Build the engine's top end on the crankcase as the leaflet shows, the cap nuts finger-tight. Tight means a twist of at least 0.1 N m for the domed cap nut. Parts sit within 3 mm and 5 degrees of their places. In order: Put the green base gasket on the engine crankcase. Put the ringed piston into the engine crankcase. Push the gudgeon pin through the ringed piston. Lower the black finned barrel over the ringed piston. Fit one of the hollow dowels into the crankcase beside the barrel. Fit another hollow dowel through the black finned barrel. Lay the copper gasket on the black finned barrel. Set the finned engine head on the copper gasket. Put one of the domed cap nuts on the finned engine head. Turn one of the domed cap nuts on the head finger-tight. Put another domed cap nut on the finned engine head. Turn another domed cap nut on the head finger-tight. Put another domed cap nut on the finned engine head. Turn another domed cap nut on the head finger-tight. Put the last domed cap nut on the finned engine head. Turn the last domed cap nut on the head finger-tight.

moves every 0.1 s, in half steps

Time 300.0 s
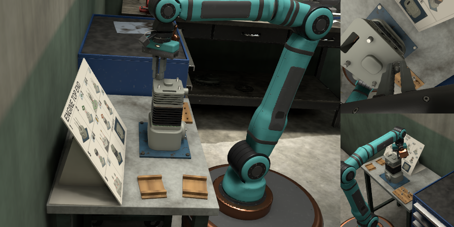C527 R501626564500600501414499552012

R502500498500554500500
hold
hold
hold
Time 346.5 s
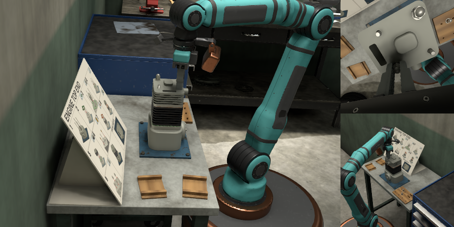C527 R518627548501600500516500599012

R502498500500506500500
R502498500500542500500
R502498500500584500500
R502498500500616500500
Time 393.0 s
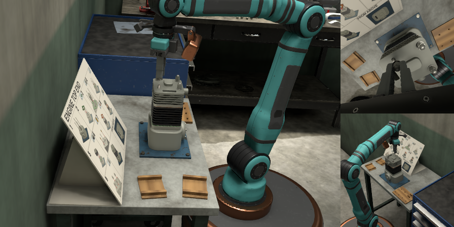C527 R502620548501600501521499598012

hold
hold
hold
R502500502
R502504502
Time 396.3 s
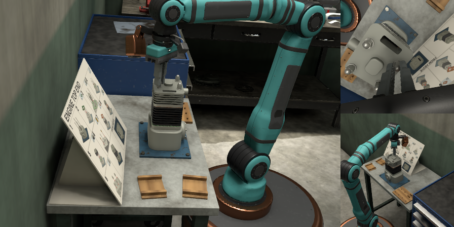C527 R502624547499600500437500423012

R504502500500632500500
R504502502500632498500
R504502502500634498500
R502502502500634498500
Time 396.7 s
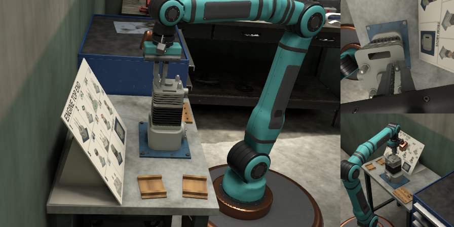C527 R502624547499600501400499494012

R502502502500634498500
R502502502500630498500
R502502500500596500500
hold
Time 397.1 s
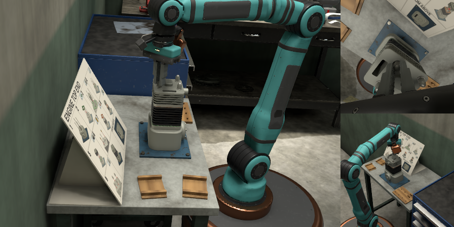C527 R502624547500600501421500561012

R504502500500516500500
hold
hold
R504506502500488500510
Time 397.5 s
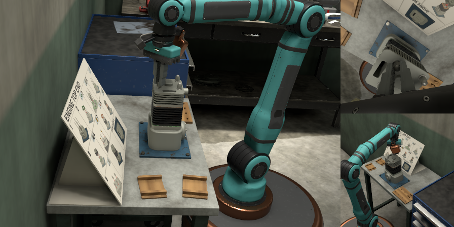C527 R502624547500600501423500563012

R504508502500470500507
R502508502500432500500
R502502500498398500500
R502498500500376500500
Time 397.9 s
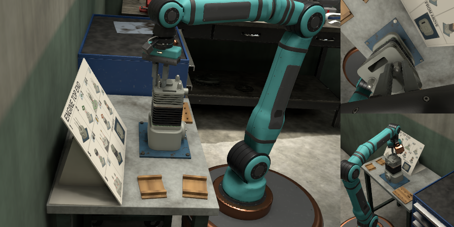C527 R502626547500600500402500522019

R502498500500370500500
R502498500500368500500
R502498502500366500500
R502498502500366500500
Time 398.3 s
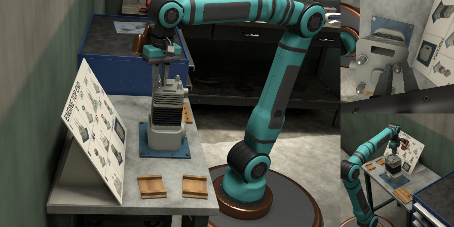C527 R502626547500600501418500443019

R502498502500368500500
R502498500500368500500
R502498500500368500500
R502498500498368500500
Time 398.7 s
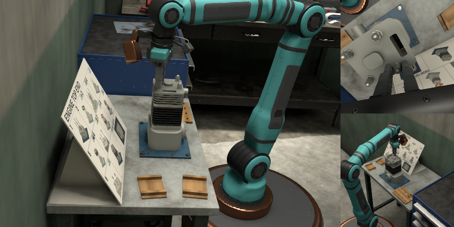C527 R502626547500600501488501401019

R502498502498368500500
R502498502498368500500
R502498502500368500500
R502498500500368500500
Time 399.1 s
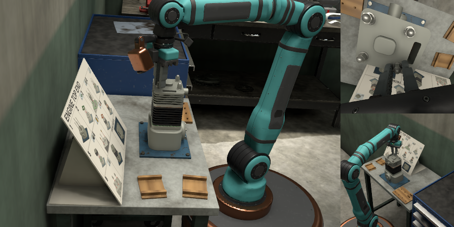C527 R502626547500600500565500424019

R502498500500366500500
R502498500500366500500
R502498502500368500500
R500498502500368500500
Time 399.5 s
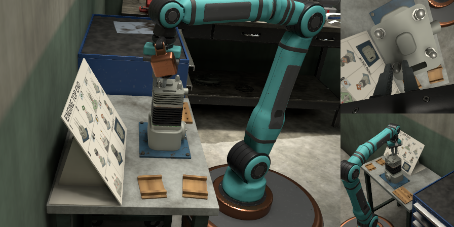C527 R502626547499600500600501498019

R502496502500368498500
R502496500500368498500
R502498500500368500500
R502500500500370500500
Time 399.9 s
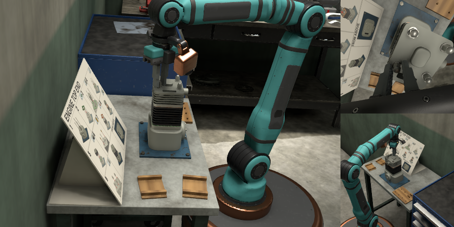C527 R502626547500600500569500573019

R502498500500384500500
R502498500500406500500
R500498500500436500500
R502498502500462500481
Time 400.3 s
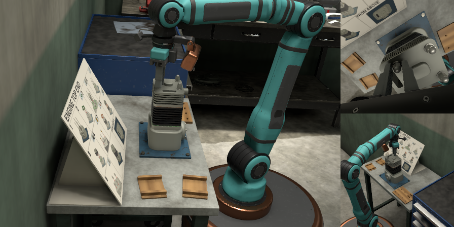C527 R502626547500600500520500598019

hold
hold
R502498502500500500500
R502498502500504500500
R502498502500542500500
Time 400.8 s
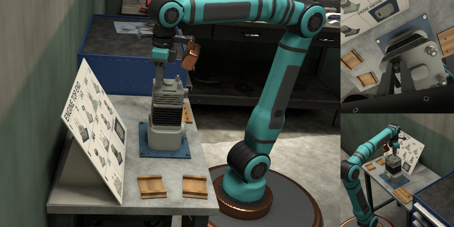C527 R502626547500600500518500598012

R502498502500586500500
R502498502500620500500
R502498502500630500500
R502498502500632500500
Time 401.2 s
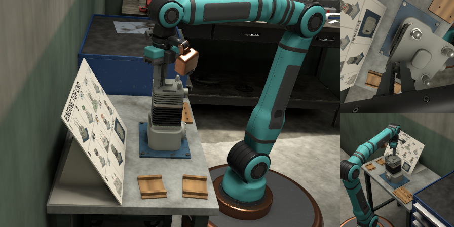C527 R502626547500600500578500563012

R502498502500634500500
R502498502500634500500
R502498502500634500500
R502498502500632500500
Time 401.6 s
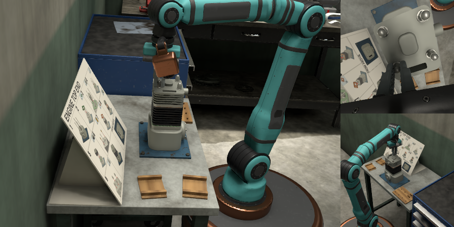C527 R502626547500600500599500484012

R504498502500632500500
R504498502500632500500
R504498502500634500500
R504498502500634500500
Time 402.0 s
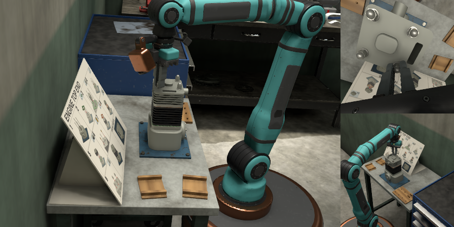C527 R502626547500600500555500416012

R504498502502632500500
R504498502502632500500
R504498502500632500500
R504498502500634500500
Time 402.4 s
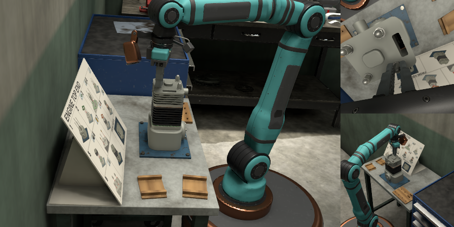C527 R502626547500600500476500403012

R504498502500634500500
R504498502500634500500
R504498502500632500500
R504498500500632500500
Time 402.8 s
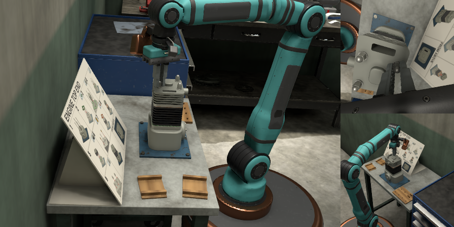C527 R502626547500600500412500453012

R504498500500632498500
R504498500500632498500
R504498500500632500500
R504498500500632500500
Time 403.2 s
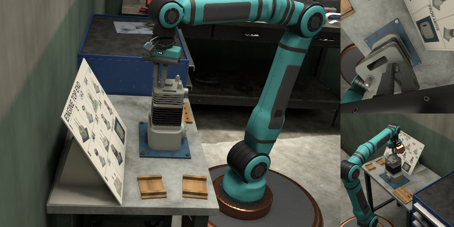C527 R502626547500600500406500533012

R504498500500600500500
R504498500500554498500
hold
hold
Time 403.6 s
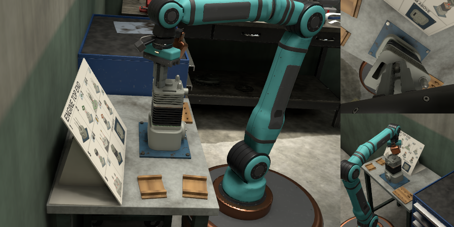C527 R502626547500600500422500563012

R502498500500500500500
hold
R502498500500500500510
R502498500500492500507
R502498500500480500500
R502498502500446500500
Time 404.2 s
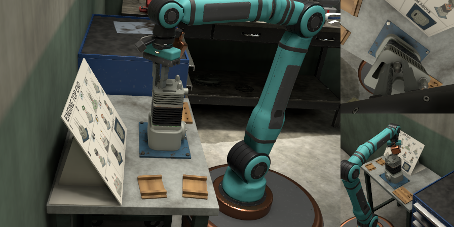C527 R502626547500600500420500559019

R502498502500408500500
R502498502500380500500
R502498500500370500500
R502498500500368500500
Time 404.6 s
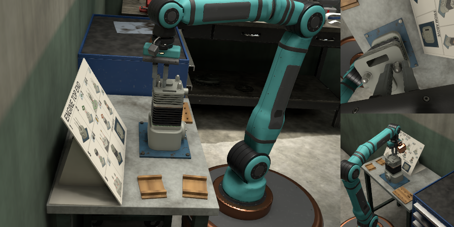C527 R502626547500600500400500498019

R502498500500366500500
R502498502500366500500
R502498502500366500500
R502498502500368500500
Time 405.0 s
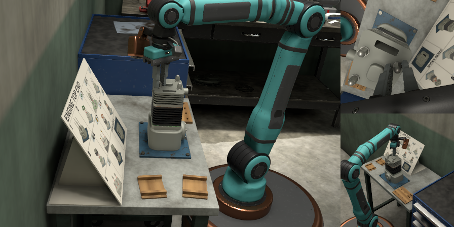C527 R502626547500600501435501424019

R502498500498368500500
R502498500498368500500
R502498500498368500500
R502498502500368500500
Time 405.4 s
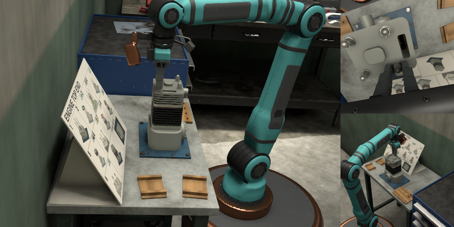C527 R502626547500600500513500401019

R502498502500368500500
R502498500500368500500
R502498500500368500500
R502498500500366500500
